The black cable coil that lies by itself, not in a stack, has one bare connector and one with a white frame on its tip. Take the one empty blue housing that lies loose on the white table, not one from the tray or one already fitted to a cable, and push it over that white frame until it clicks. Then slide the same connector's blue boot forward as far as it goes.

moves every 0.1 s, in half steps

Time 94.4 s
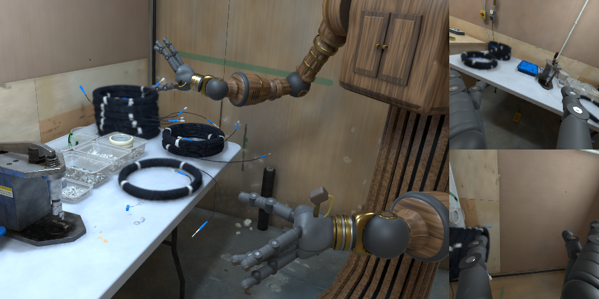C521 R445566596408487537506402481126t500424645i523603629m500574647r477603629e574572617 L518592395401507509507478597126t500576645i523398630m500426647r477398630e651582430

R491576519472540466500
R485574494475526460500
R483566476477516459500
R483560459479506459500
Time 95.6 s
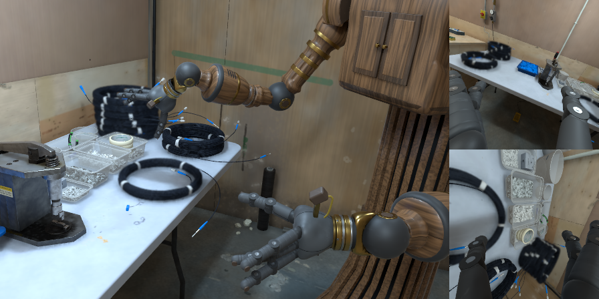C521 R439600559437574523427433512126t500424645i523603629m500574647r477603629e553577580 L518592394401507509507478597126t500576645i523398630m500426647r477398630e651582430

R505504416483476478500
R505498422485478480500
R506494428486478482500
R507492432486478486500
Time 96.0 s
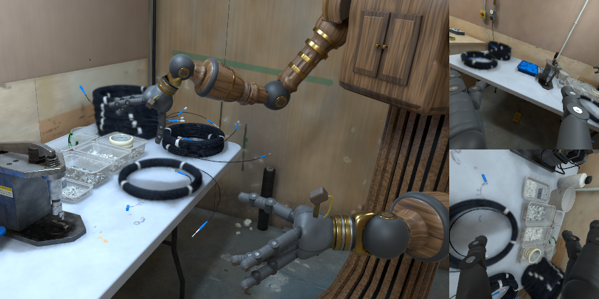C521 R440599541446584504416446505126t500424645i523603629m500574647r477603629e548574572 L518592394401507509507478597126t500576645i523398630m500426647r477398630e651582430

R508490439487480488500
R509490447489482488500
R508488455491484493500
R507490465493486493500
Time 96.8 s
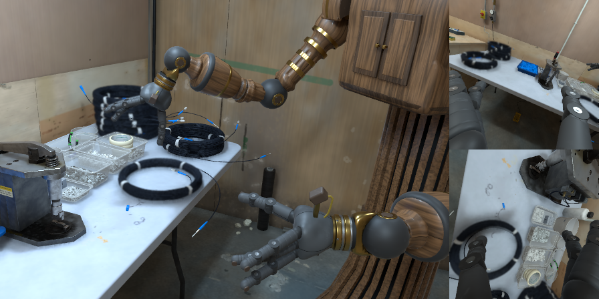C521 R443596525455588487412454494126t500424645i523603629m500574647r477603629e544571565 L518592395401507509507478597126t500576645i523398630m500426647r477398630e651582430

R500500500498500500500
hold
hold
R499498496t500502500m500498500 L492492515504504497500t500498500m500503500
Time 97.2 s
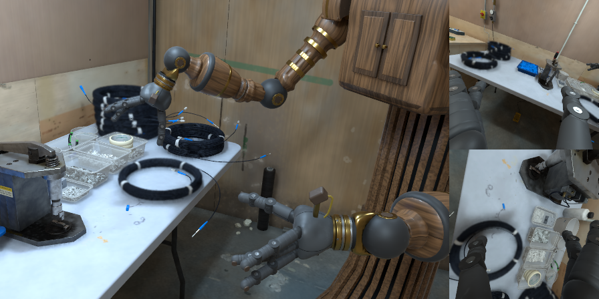C521 R443597525455588486411454494126t500424645i523603629m500574647r477603629e544571566 L517592395401508510508477597126t500575645i523398630m500426647r477398630e651582430

R495498491t500511500m500489500 L481486534511508493500t500489500m500511500
R491500489t500512500m500488500 L471482551515510492500t500488500m500512500
R491500489t500511499m500489499 L463478564520514489500t500490500m500511500
R492500487t500508499m500490499 L458474573524516487500t500492499m500511499
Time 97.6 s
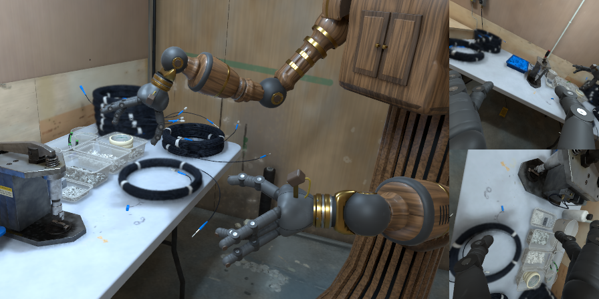C521 R441597522455588486411454494105t500437645i523603629m500560647r477603629e543570563 L510587407403513520514464592105t500563646i523398630m500440647r477398630e645583434

R490500483t500506500m500489500 L457474577524516487500t500494500m500511500
R489500480t500506500m500488500 L455472577524518485500t500494500m500512500
R489498480t500506500m500487498 L455472577526518485500t500493499m500512500
R489500480t500508499m500488493 L455472577526518485500t500492499m500512500
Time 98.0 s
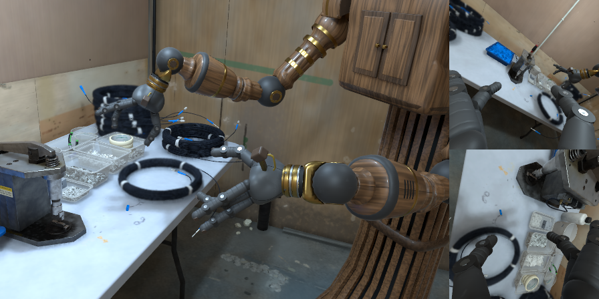C521 R439597518455588486411454494083t500444645i523603629m500544645r477603629e541568559 L500582425408517535520444580083t500556645i523398630m500455647r477398630e632584442

R488500482t500508499m500487487 L455474579524518485500t500492499m500512500
R490500485t500509500m500488487 L455472579524518487500t500492500m500512500
R492500487502500498500t500509497m500489491 L457472577524518487500t500491500m500512500
R493498489t500510494m500490496 L460476569522516487500t500490500m500512500
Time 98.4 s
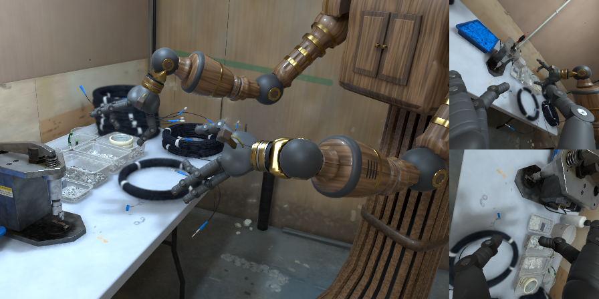C521 R436597515456589487411455493057t500454644i523603629m500529631r477603629e539566555 L490576443416518550524428565060t500547645i523398630m500469647r477398630e617582449

R493500489500500500500t500510490m500491498 L466480558518514488500t500490500m500512500
R495500489t500512487m500494500 L476484545513510492500t500490500m500512500
R495498491t500511489m500495500 L484488532511506495500t500488500m500505500
Rt500509493m500495500 L492492517506504497500t500488500m500505500
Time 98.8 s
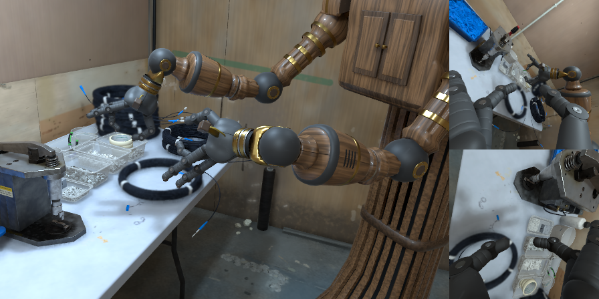C521 R435597513456589487411455494034t500469630i523603629m500521631r477603629e538564553 L485573452420517558523421556037t500535645i523398630m500480647r477398630e609578454

Rt500506498 Lt500488500m500503500
R502500500t500505500 Lt500488500
Rt500509501 Lt500494500
Rt500506500 Lt500493498i500501500m500512496r500501500
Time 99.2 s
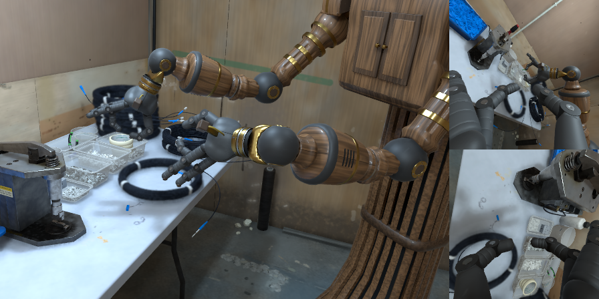C521 R435597513456589487411455494024t500476629i523603629m500518630r477603629e538564553 L485573452421518558523420556023t500524645i523399630m500483647r477399630e608578454

Rt500505500 Lt500496500i500499499m500501500r500499499
Rt500499500m500499500 L500500500t500495499i500499499m500505498r500499499
R500504500t500501499i500498502m500495498r500498502 L500504500t500499501i500497497m500495502r500497497
R500514500t500502500i500500501m500500501r500500501e500516500 L500514500t500498500i500496496m500496501r500496496e500516500
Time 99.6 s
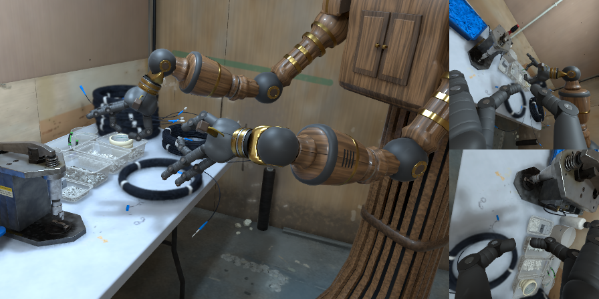C521 R435598513456589487411454494020t500478629i523602630m500516630r477602630e538564553 L485574452421518558523420556016t500520645i523401632m500486646r477401632e608578454

R502526500t500503499i500499501m500497499r500499501e500530500 L502526500e500530500
R500534500t500502500i500500499m500502501r500500499e500538500 L500534500e500538500
R500540500e500540500 L500540500t500499500e500540500
R500550500i500503497r500503497e502544500 L500550500e502542500
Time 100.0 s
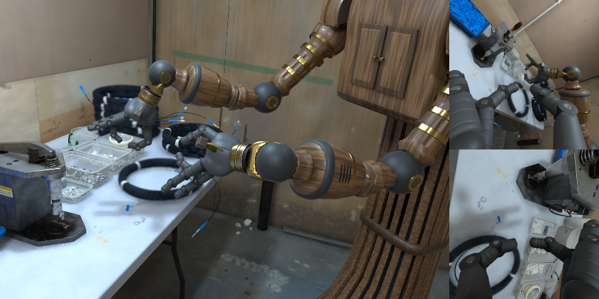C521 R435607513456589487411455494019t500480629i523599632m500517630r477599632e538572553 L485583452421518558523420556018t500519645i523400632m500483646r477400632e608586454

R500550500i500502498r500502498e502544500 L500550500e502542500
R502544500e502542500 L502544500e500542500
R502538500e500540500 L502540500e500540500
R500538500e500540500 L500538500e500540500
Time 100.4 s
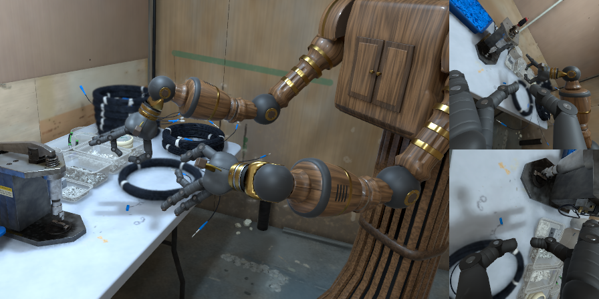C521 R435617513456589487411455494019t500480629i523598633m500517631r477598633e539582553 L485593452421518558523420556017t500519645i523400632m500483646r477400632e608595454

R500540500i500503498r500503498e500540500 L500540500e500540500
R500538500e500540500 L500538500e500540500
R500538500i500504496r500504496e500540500 L502538500e500540500
R500536500i500503497r500503497e500540500 L502536500e500540500
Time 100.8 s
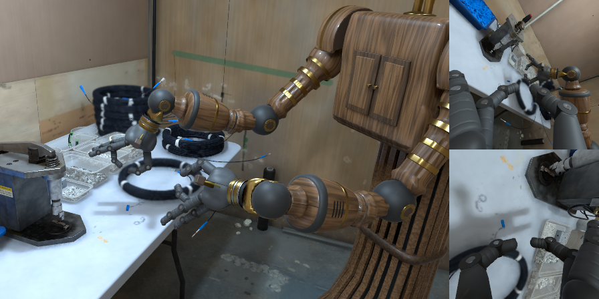C521 R435625513456589487411455494019t500480629i523600631m500517631r477600631e538591553 L485601452421518558523420556017t500519645i523400632m500483646r477400632e608604454

R500538500e500540500 L500538500e500540500
R500538500e500540500 L500540502e500540500
R500540500e500540502 L500540502e500540500
R502538500e500540502 L500538500e500540500
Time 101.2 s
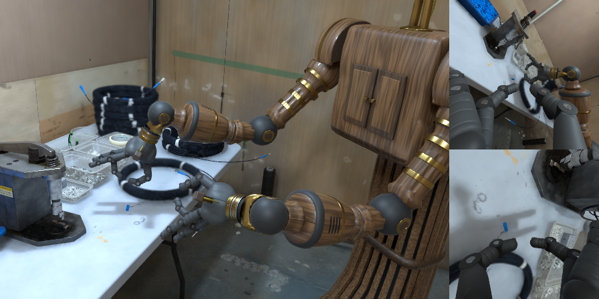C521 R435635512456589487411455494019t500480629i523602629m500517631r477602629e538600553 L485611452421518558523420556017t500519645i523400632m500483646r477400632e608613454

R502538500e500540502 L502538500e500540500
R500536500e500540500 L502536500e500540500
R500538500e500540500 L500538500e500540500
R500540500e500540502 L500540500e500540500
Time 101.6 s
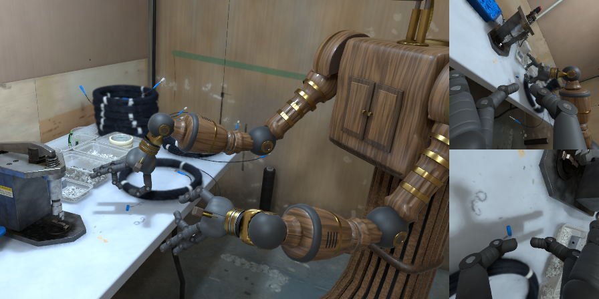C521 R435644512456589487411455494019t500480629i523602629m500517631r477602629e538609553 L485620452421518558523420556017t500519645i523400632m500483646r477400632e608622454

R500538500e500540502 L500538500e500540500
R502532500e500540500 L500532500e500540500
R502522500e498534500 L502522500e498534500
R500512502e498518502 L502512500e500520500
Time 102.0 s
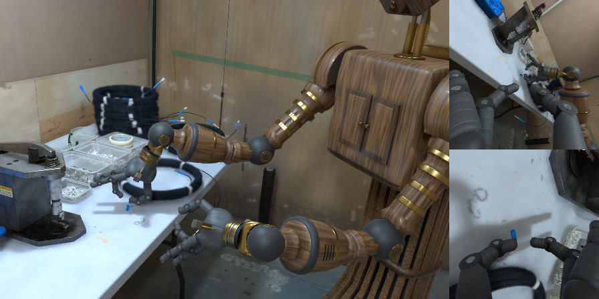C521 R435650512456589487411455494019t500480629i523602629m500517631r477602629e538617553 L485626452421518558523420556017t500519645i523400632m500483646r477400632e608631454

hold
hold
hold
L500500500
hold
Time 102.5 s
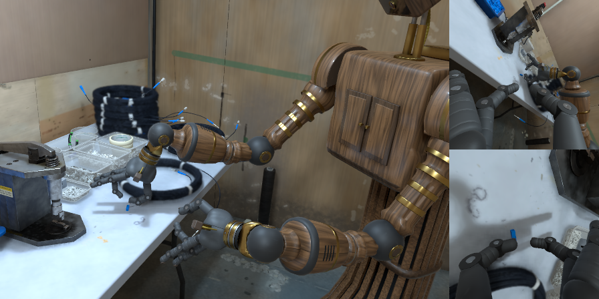C521 R435650513456589487411455494019t500480629i523602629m500517631r477602629e538618553 L485626452421518558523420556017t500519645i523400632m500483646r477400632e608632454

R502502500501500496500
R502504500503500490500
R500506502506498485500
R500510502507498477500
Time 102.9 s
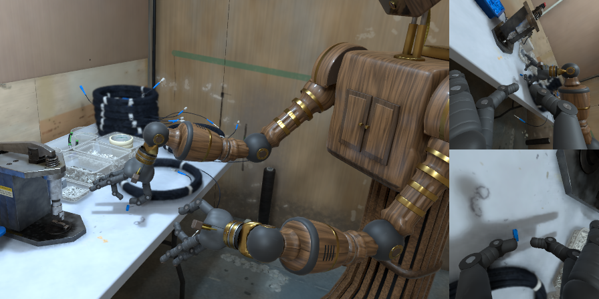C521 R435652513464593490407463491019t500480629i523602629m500517631r477602629e535615552 L485626452421518558523420556017t500519645i523400632m500483646r477400632e608632454

R501514504510500471500
R501514506510500469500
R501512504510498471500
R501508504509498477500
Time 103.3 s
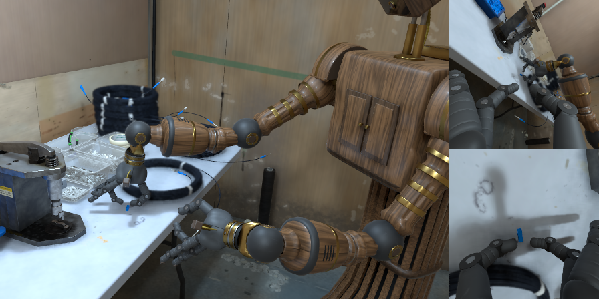C521 R436655514486599497402486489019t500480629i523602629m500517631r477602629e526601547 L485626452421518558523420556017t500519645i523400632m500483646r477400632e608632454

R502508502506500485500
R502512502503500490500
R502514500501500494500
R500512500500500498500
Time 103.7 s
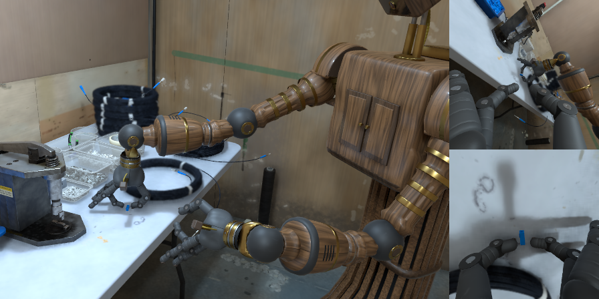C521 R437658514493600499401493489019t500480629i523602629m500517631r477602629e521592545 L485626452421518558523420556017t500519645i523400632m500483646r477400632e608632454

R500510500
hold
hold
Rt500502501m500497500
Rt500504501m500495500
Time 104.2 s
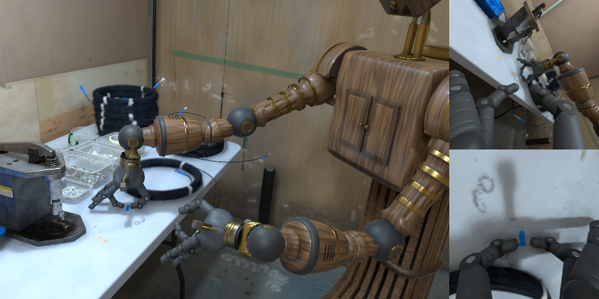C521 R437658514493600499401493488016t500482628i523602629m500516631r477602629e520591544 L485626452421518558523420556017t500519645i523400632m500483646r477400632e608632454

Rm500495500
R500504500t500503501m500495500
Rt500502501m500495500
Rt500502501m500495500
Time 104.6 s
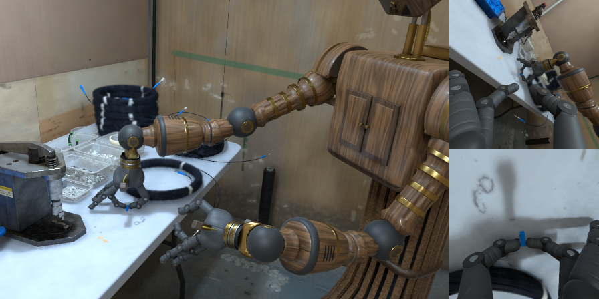C521 R437658514493600499401493488007t500486628i523602629m500510631r477602629e521591544 L485626452421518558523420556017t500519645i523400632m500483646r477400632e608632454

Rt500503501m500495500
Rt500499501m500499500
Rt500500499i500498502m500497498r500498502
Rt500501499i500494505m500495496r500494505
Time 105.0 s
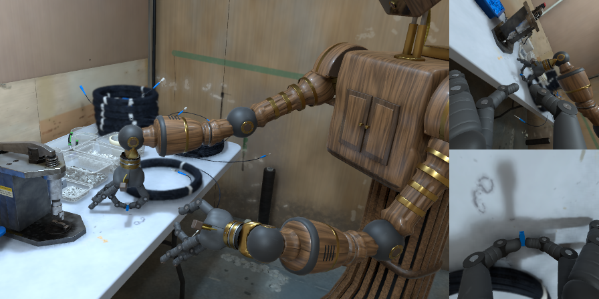C521 R437658514493600499401493488004t500486628i523602630m500508631r477602630e521591544 L485626452421518558523420556017t500519645i523400632m500483646r477400632e608632454

R500504502
Rt500502500i500494505m500495498r500494505
Ri500494505r500494505
Ri500493505r500493505
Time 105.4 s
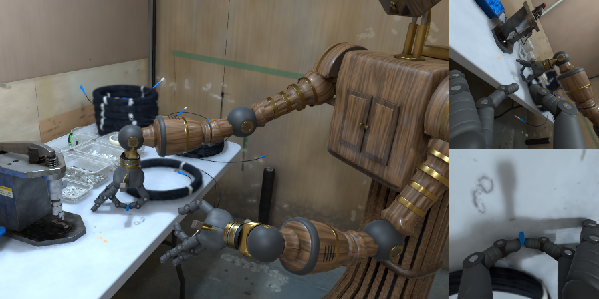C521 R437659514493600499401493488003t500486627i523594636m500507630r477594636e521591544 L485626452421518558523420556017t500519645i523400632m500483646r477400632e608632454

Ri500493505r500493505
hold
Rt500503500i500495503r500495503
hold
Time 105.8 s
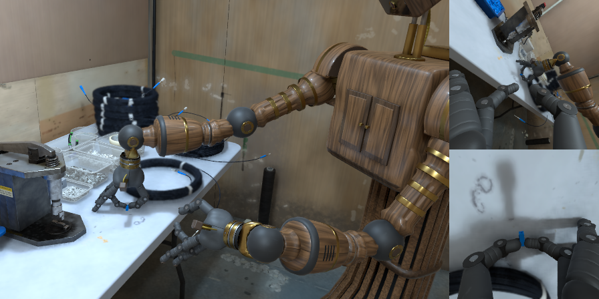C521 R436658514492600499401492488003t500486628i523590639m500507631r477590639e521591544 L485626452421518558523420556017t500519645i523400632m500483646r477400632e608632454

hold
R502496500t500504498i500496503m500494496r500496503 L496500501
R504486501t500506497i500495503m500490494r500495503 L494500503
R502472500 L491500505
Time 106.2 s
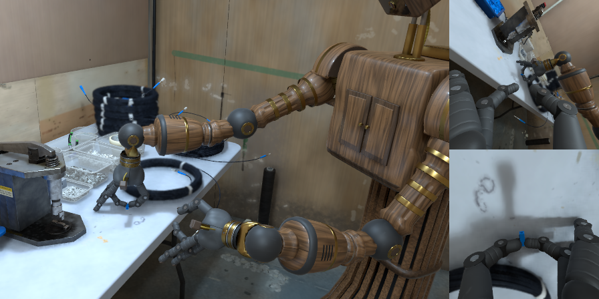C521 R436657514493600499401493488003t500487628i523587641m500507631r477587641e521592545 L484626453421518558523420556017t500519645i523400632m500483646r477400632e607631454

R500460498500498500500i500498501 L491500505
R508452487497492504500i500497501m500490494r500497501 L491498505
R516450472493484507500i500497502r500496502 L491498505
R519462460490476511500 L489500505
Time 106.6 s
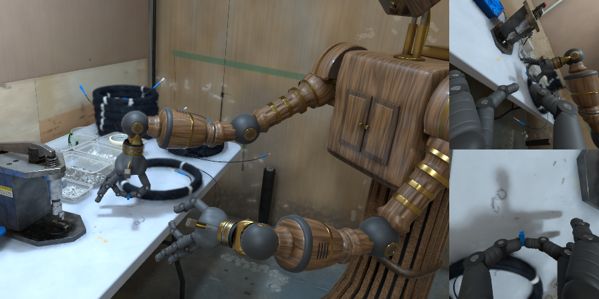C521 R438646510489599495403488480002t500487628i523583643m500507630r477582643e523597545 L482626454421518558523420556017t500519645i523400632m500483646r477400632e605630454

R523474453490472513500i500497501r500496502 L487500506
R525480449490470513500t500506497i500499500 L485500506
R523480451490470513500 L485498506
R523480451488472513500i500498501r500498501 L485500508
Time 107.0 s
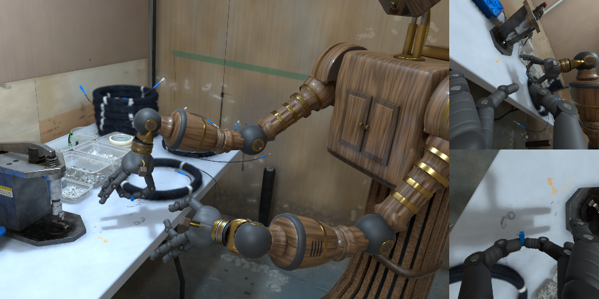C521 R443642500482597485410477462002t500487628i523581644m500507631r477579645e530605543 L479626455421518558523420556017t500519645i523400632m500483646r477400632e603629455

R523480451488472513500 L483500510
R523480451488472515500 L483500508
R523480449488472515500 L485500506
R523480451490470513500 L487500506
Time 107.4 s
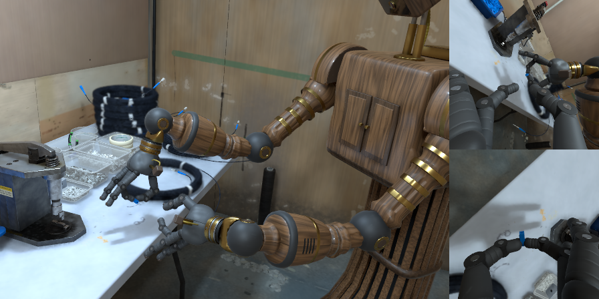C521 R448637487476592470426462445002t500487628i523579645m500507631r477578645e535610540 L475627457421518558523420556017t500519645i523400632m500483646r477400632e600627456

R523480451490470513500 L487498506500500502500
R523480453488472515500 L487498506
R521478452488472515500 L489500505
R523480451488470513500 L491500505
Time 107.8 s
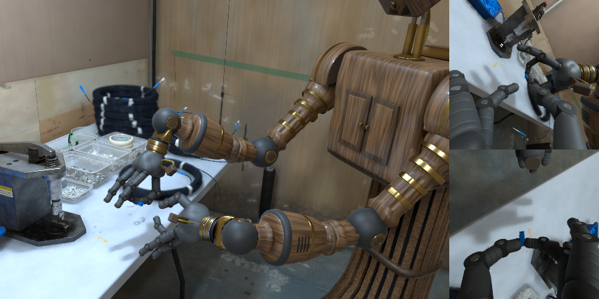C521 R453632476474587457445450433002t500487628i523579645m500507631r477578645e539612538 L472627458421517558524421556017t500519645i523400632m500483646r477400632e597625456

R521480450488472513500 L491500505
R520482456490476513500 L492500503
R517482462492478511500 L494500503
R512488471493482507500 L494498503
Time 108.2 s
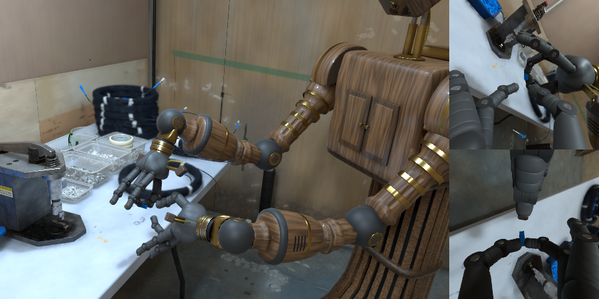C521 R457628466476581447462441428002t500487628i523579645m500507631r477578645e542613535 L470627459421517558524421556017t500519645i523400632m500483646r477400632e596624456

R509492479493488505500 L494498503
R505496491497494504500
hold
hold
R500498500
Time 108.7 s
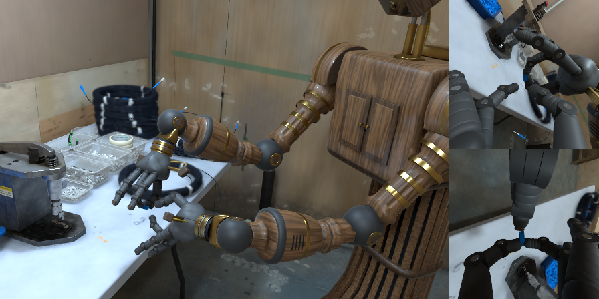C521 R458627464476580444467439428002t500487628i523579645m500507631r477578645e542613534 L469627459421517558524421556017t500519645i523400632m500483646r477400632e595624456

hold
R500498500
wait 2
L487500506
L476500513
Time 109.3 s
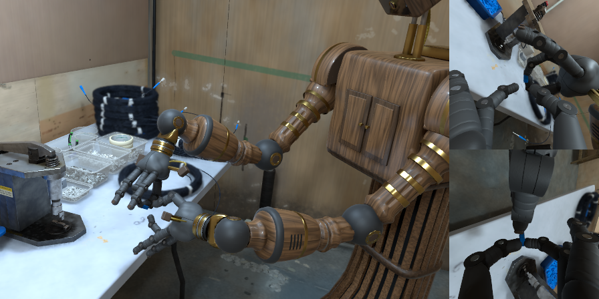C521 R458627464476580444466439428002t500487628i523579645m500507631r477578645e542613534 L467627460420517558524421556017t500519645i523400632m500483646r477400632e594623456

L476498515
L483498510
L490498511
R504496501 L495496507
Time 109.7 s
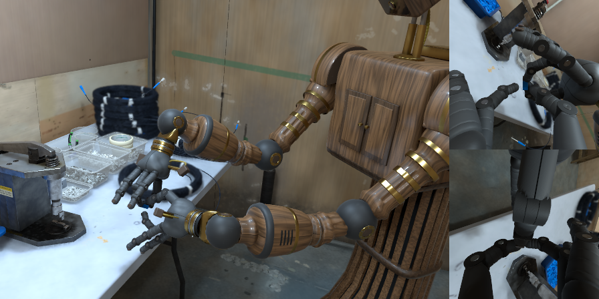C521 R458627465476580444466439428002t500487628i523579645m500507631r477578645e542613534 L464627463421517559524421556017t500519645i523400632m500483646r477400632e591621457

R501498496 L496498499
R499500494 L497500496
L499500496
hold
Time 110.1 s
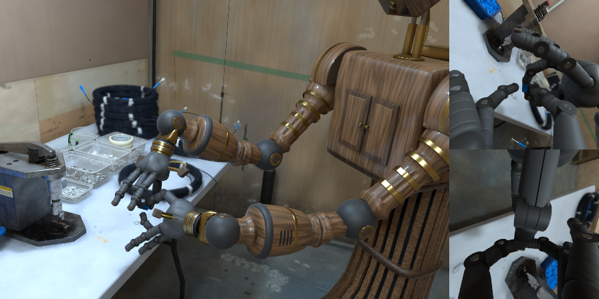C521 R458628463477580444467440428002t500487628i523579645m500507631r477578645e542613534 L463627462420517558524421556017t500519645i523400632m500483646r477400632e590620457

Ri500499500m500491495
hold
R497500504
R497500504 L497500510
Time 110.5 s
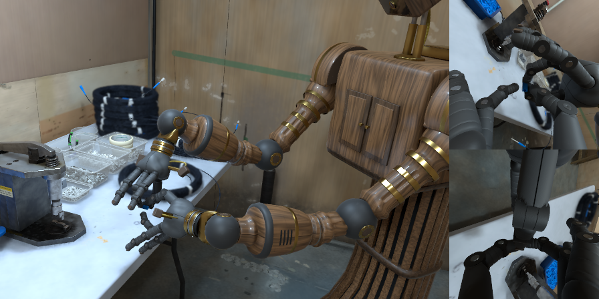C521 R458627464476580444467439428002t500487628i523578645m500507631r477578645e542613534 L463627462420517558524421556017t500519645i523400632m500483646r477400632e590620457

hold
hold
hold
L500500500
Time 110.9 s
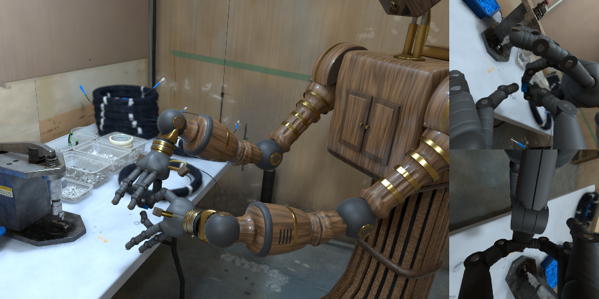C521 R458627464476580444466439428002t500487628i523578645m500507631r477578645e542613534 L463627463421517558524421556017t500519645i523400632m500483646r477400632e590620457

Lt500498500i500497497m500502500r500497497
Lt500496500m500505500
hold
R502498502 L502498500t500496500m500505500
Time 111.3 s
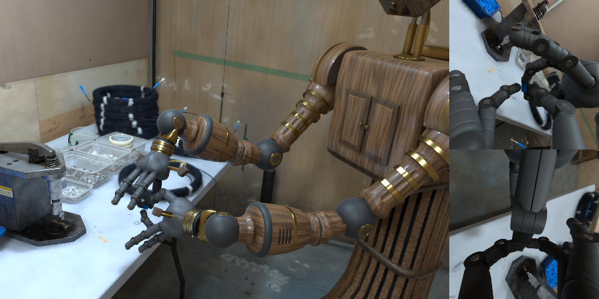C521 R458627464476580444466439428002t500487628i523578645m500507631r477578645e542613534 L463627463421517558524421556011t500516645i523401632m500487647r477401632e590620457

Lt500501500m500505500
Lm500505500
Lt500499500m500502499
Lt500495499i500497498m500506497r500497498
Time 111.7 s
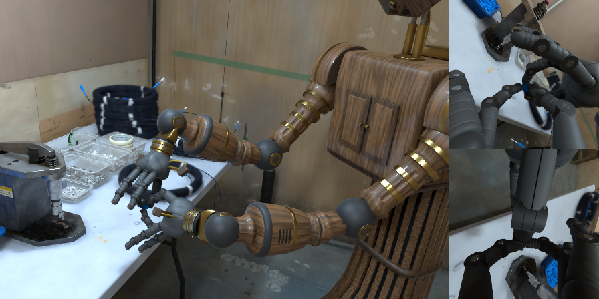C521 R458627464476580444466439428002t500487628i523578645m500507631r477578645e542613534 L463627463421517558524421556008t500516645i523401632m500490647r477401632e590620457

R502500498 Lt500492497i500501500m500510495r500501500
Lt500491497i500505504m500512495r500505504
Li500506505m500512495r500506505
Li500506505r500506505
